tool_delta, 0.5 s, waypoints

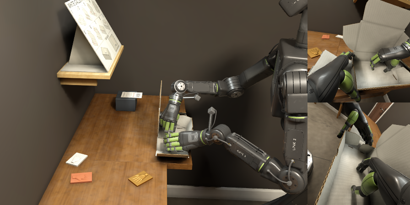R 106 776 1348, -2 100 0, -38 0 -93, 50, tips 15 15 124, 24 80 125, 6 79 125, -10 40 66, -21 39 59. L 150 739 1222, -10 67 74, 99 3 10, 96, tips -12 5 119, 23 -130 106, 4 -130 108, -12 -130 105, -31 -125 83. Base. Camera 1593, 1 42 91, 100 -3 0

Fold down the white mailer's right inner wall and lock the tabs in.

R504500513499501500498t503503501i500501501m501500500r500500500l500500501 L488499509503501504500t500499501i490507503m500500500r500500500l500500500
